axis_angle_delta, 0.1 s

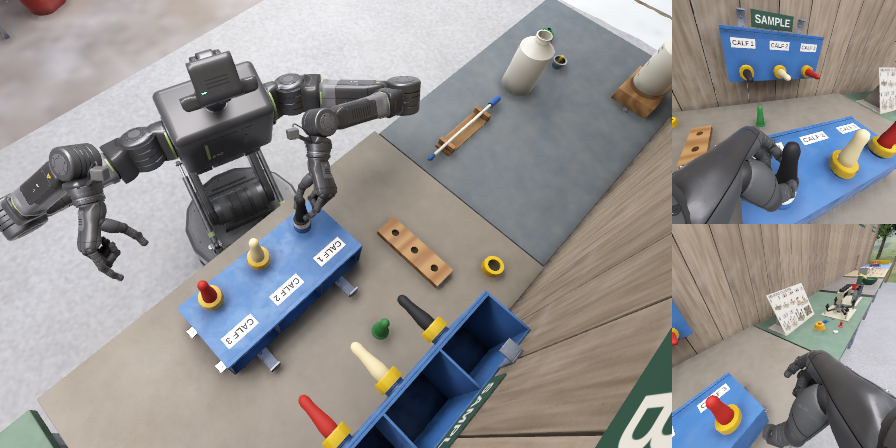R 442 -324 272, 50 40 -77, 62 -78 0, 49, tips 15 3 124, 15 90 125, 7 43 74, -10 41 66, -21 39 60. L 461 74 183, 14 -65 -75, -98 -19 -2, 12, tips 15 -29 124, 15 -66 125, 7 -45 62, -10 -43 56, -22 -42 51. Base. Camera 940 -136 1150, -38 25 -89, 48 88 4

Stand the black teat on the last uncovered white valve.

right position: 0.0 0.0 0.0; gripper: 4.8; thumb: 0.0 0.0 0.0; index: 0.0 0.0 0.0; middle: 0.0 0.0 0.0; ring: 0.0 0.0 -0.1; little: 0.0 0.0 0.0
left position: 0.0 0.0 -1.1; rotation: -0.55 0.33 0.76 0.1; gripper: 0.0; thumb: 0.0 -0.7 -0.2; index: 0.1 0.7 -0.2; middle: 0.0 0.0 0.0; ring: 0.0 0.0 0.0; little: 0.0 0.0 0.0
base: 0.0 0.0 0.0
